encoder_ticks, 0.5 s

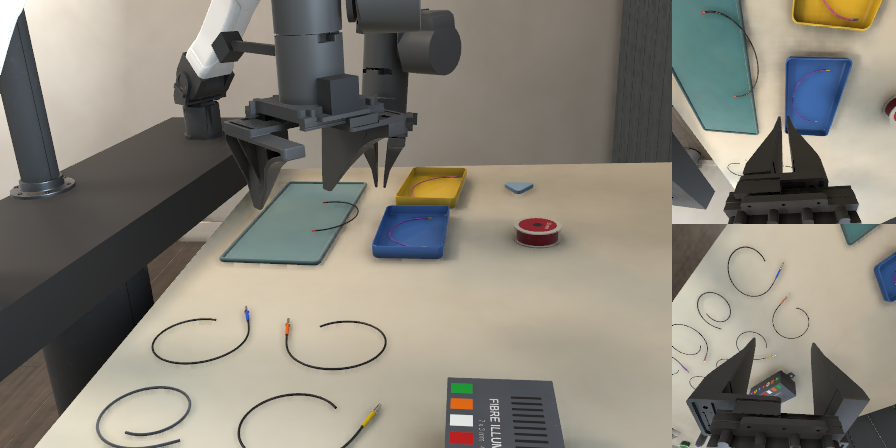R joints 10 29 75 77 91 48, 418 -206 165, -1 -2 -100, 61 79 -2, 75. L joints 31 44 70 65 80 -48, 429 85 80, -6 -16 -99, 98 19 -9, 8. Camera 661 -813 380, -30 88 -36, 95 29 -7
2163,2382,2896,2922,3083,2592,75,2398,2543,2847,2784,2963,1507,8

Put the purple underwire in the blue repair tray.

2163,2382,2896,2922,3083,2592,75,2398,2390,2962,2826,2963,1507,61
